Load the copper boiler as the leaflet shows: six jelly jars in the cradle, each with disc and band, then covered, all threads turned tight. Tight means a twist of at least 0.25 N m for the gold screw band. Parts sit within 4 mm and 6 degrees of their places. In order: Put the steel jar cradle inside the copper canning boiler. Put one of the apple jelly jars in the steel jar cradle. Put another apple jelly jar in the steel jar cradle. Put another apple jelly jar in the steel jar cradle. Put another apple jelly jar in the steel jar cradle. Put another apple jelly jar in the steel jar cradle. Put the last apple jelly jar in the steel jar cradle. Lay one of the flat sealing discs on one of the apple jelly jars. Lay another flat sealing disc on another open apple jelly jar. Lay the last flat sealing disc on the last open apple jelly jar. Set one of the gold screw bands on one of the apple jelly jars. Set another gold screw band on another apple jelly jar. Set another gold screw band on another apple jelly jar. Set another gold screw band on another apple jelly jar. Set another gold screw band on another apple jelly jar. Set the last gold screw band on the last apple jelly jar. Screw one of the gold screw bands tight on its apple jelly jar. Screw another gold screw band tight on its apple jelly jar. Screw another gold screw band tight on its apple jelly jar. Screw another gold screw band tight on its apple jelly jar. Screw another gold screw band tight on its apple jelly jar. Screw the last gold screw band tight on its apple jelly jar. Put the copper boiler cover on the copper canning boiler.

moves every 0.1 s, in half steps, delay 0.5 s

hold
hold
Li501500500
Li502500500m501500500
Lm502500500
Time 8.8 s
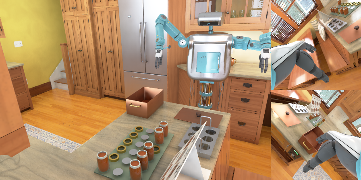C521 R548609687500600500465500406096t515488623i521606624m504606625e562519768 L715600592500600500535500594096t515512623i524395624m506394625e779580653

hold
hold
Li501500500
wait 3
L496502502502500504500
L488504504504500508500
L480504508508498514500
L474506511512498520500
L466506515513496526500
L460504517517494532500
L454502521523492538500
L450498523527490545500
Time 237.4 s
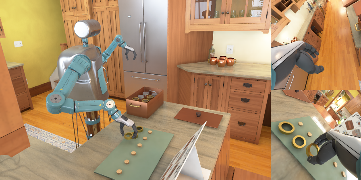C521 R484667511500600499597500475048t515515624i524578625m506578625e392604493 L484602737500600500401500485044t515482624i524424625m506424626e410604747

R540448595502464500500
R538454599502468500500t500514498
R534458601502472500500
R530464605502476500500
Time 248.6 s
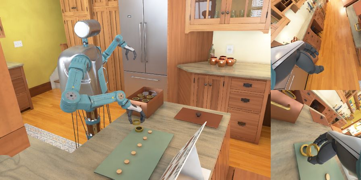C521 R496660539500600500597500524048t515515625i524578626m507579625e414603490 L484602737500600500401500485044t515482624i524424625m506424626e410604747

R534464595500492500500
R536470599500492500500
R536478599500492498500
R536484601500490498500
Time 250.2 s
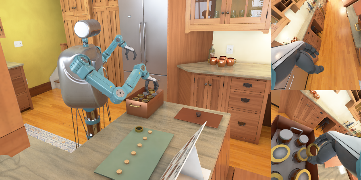C521 R526641619499600500588501547048t515515625i524578626m507579625e469620551 L484602737500600500401500485044t515482624i524424625m506424626e410604747

R500502500
hold
hold
R502516500496500508500
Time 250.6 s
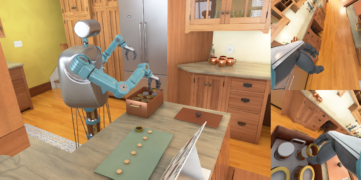C521 R532644635500600500586500551048t515515625i524578626m507579625e472616564 L484602737500600500401500485044t515482624i524424625m506424626e410604747

R506530500492500516500t502514498i498492499e514476514
R508534502492500518500e518470516
R508528502492500514500e516474516
R502524500496500508500e510486508
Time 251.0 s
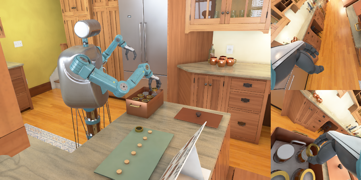C521 R533644636500600501586499552048t515515625i524578626m507579625e472616565 L484602737500600500401500485044t515482624i524424625m506424626e410604747

R500518498e506494498
R498510498e504496492
R496504496e502500488
R494504496506500490500e495514474
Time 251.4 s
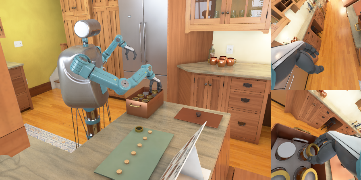C521 R533650636490599495585511551048t516515625i523578626m507578625e474612567 L485602737500600500401500485044t515482624i524424625m506424626e410604747

R494508496510500482500
R496508496510500484500
R500506498506500490500
R502504500
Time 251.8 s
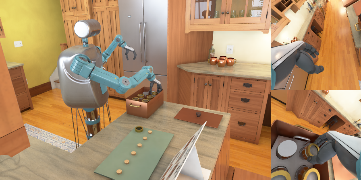C521 R533653635488599494585513551048t516515625i523578626m507578625e475610568 L484602737500600500401500485044t515482624i524424625m506424626e410604747

Rt499514498
R500502500500500500500
hold
hold
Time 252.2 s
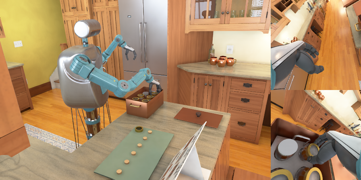C521 R533654635498600500586502552048t516515625i523578626m507578625e473614562 L484602737500600500401500485044t515482624i524424625m506424626e410604747

Rt500507499i500496499m500497499
Rt501500500i500499500m500499500
Rt500499500i500501500m500501500
Rt500499500i500502500m500502500
Rt500498500i500502500m500503500
Rt500498500i500503500m500503500
Rt500496500i500504500m500503500
Rt499498500
R500500500
hold
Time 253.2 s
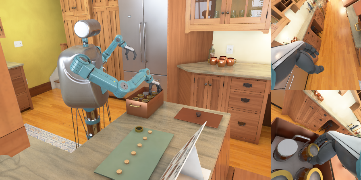C521 R533655635499600501586500552052t516513624i524580626m507580625e473615562 L484602737500600500401500485044t515482624i524424625m506424626e410604747

R500488500
R500464498
R500440484t500498500i500502500m500503500
R501426462
R501434434t500498500i500502500
R502454410
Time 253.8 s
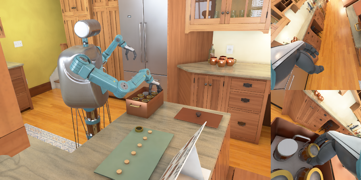C521 R533655635499600501586501552059t515510625i524584626m507583625e473615562 L484602737500600500401500485044t515482624i524424625m506424626e410604747

R500470398
R500478394
R498482394e480492412
R494486394
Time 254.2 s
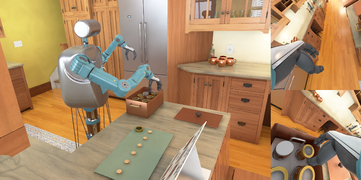C521 R533642630499600501586500552063t515508625i524585626m507586625e475611555 L484602737500600500401500485044t515482624i524424625m506424626e410604747

R488494392
R482502394
R474514397500500500500
R466524401
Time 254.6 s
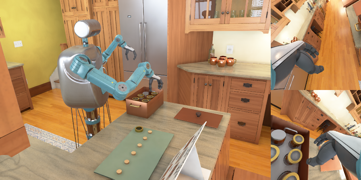C521 R533636611500600501586500552064t515508625i524586626m507586625e473611542 L484602737500600500401500486044t515482624i524424625m506424626e410604747

R458534405
R454542413
R450550419
R445554425
